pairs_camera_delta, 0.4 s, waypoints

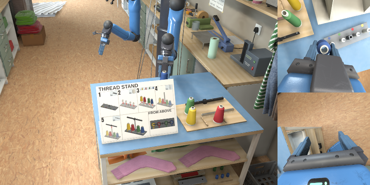R -309 -325 2119, -31 92 25, -19 -32 93, 94. L 156 -103 1613, -10 99 9, -98 -11 15, 45. Base. Camera 1836, 2 -84 -54

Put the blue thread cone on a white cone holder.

R: position x=+0 y=+0 z=+0 | L: position x=-64 y=+15 z=+10 rotation rx=-0.4 ry=+1.4 rz=+1.2 grip=-10 | base forward=+0 left=+0 turn_left=+0.0
